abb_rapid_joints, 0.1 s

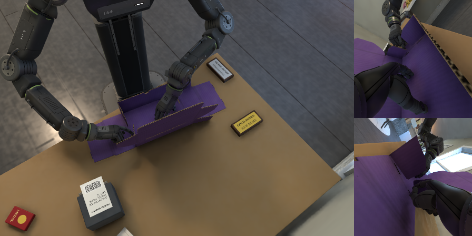R joints 21 48 -42 89 109 -46 -104, 483 -176 11, 40 30 -86, -8 95 30, 0, tips 27 66 79, 24 91 102, 5 33 54, -9 32 49, -19 32 46. L joints 30 33 -60 108 38 -55 -13, 441 30 14, 20 6 -98, -35 94 -2, 72, tips 12 3 104, 18 -81 105, 3 -81 105, -11 -81 102, -23 -82 89. Torso joints 736. Base. Camera 970 -151 1038, -43 19 -88, 38 92 1
T_ROB_R: MoveAbsJ [21.0,48.1,-41.9,88.9,109.1,-45.6,-104.1], vmax, fine, tool0;
T_ROB_R: g_MoveTo 0.0;
T_ROB_R: Set_thumb [27.4,65.8,79.1];
T_ROB_R: Set_index [23.7,91.5,102.5];
T_ROB_R: Set_middle [4.7,33.4,53.7];
T_ROB_R: Set_ring [-8.6,31.7,49.1];
T_ROB_R: Set_little [-18.8,31.8,46.0];
T_ROB_L: MoveAbsJ [29.9,33.0,-59.9,107.9,38.1,-54.7,-13.3], vmax, fine, tool0;
T_ROB_L: g_MoveTo 71.7;
T_ROB_L: Set_thumb [12.5,3.0,104.0];
T_ROB_L: Set_index [17.5,-81.4,105.4];
T_ROB_L: Set_middle [3.4,-81.2,105.0];
T_ROB_L: Set_ring [-10.6,-80.9,102.4];
T_ROB_L: Set_little [-22.9,-81.8,88.8];
Set_torso [735.8];
Set_base [0.0,0.0,0.0];

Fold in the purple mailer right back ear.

T_ROB_R: MoveAbsJ [20.4,46.1,-43.6,91.3,104.4,-37.5,-98.4], vmax, fine, tool0;
T_ROB_R: Set_thumb [27.4,65.8,79.0];
T_ROB_R: Set_index [24.7,93.5,101.5];
T_ROB_R: Set_middle [4.6,33.4,53.6];
T_ROB_R: Set_ring [-8.6,31.8,49.0];
T_ROB_R: Set_little [-18.6,31.8,45.9];
T_ROB_L: MoveAbsJ [29.8,32.5,-60.4,106.5,37.8,-54.7,-13.6], vmax, fine, tool0;
T_ROB_L: g_MoveTo 71.3;
T_ROB_L: Set_thumb [13.6,1.2,104.3];
T_ROB_L: Set_index [19.5,-84.2,105.1];
T_ROB_L: Set_middle [3.6,-80.8,105.0];
T_ROB_L: Set_ring [-10.6,-81.1,102.4];
T_ROB_L: Set_little [-22.8,-81.9,88.8];
Set_torso [735.0];
Set_base [0.0,-0.1,0.0];
